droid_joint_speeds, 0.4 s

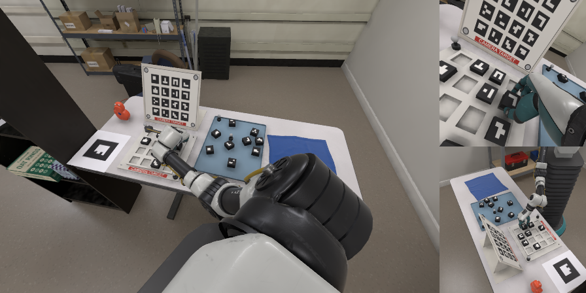R joints 24 5 67 -25 -65 72, 567 -351 49, 18 9 -98, 44 -90 0, 21, tips 15 22 124, 15 72 125, 6 45 62, -10 42 56, -22 42 51. Torso joints 415. Base. Head -50 51. Camera 44 -62 732, 40 -48 -78, -77 -64 0

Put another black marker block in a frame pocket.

[0.02, -0.02, -0.06, -0.05, 0.01, 0.04, 0.94, 0.000, 0.000, 0.000, 0.000, 0.000, 0.000, 0.000, 0.000, 0.000, 0.000, 0.000, 0.000, 0.000, 0.000, 0.000, 0.000, 0.000, 0.000, 0.000, 0.00, 0.00]
